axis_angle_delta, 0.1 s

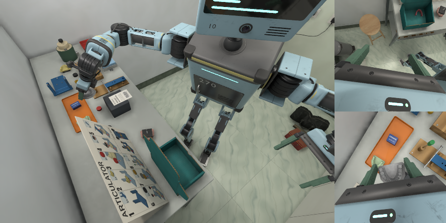R 481 -569 167, 20 -43 -88, -90 -43 0, 73. L 404 335 284, 36 -35 -86, -70 -71 0, 110. Base. Camera 753 93 781, -51 -31 -80, -53 85 1

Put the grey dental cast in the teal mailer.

right position: -0.8 4.9 -0.2; rotation: 0.00 0.00 1.00 6.5; gripper: 6.3
left position: 0.0 0.0 0.0
base: 0.0 0.0 0.0
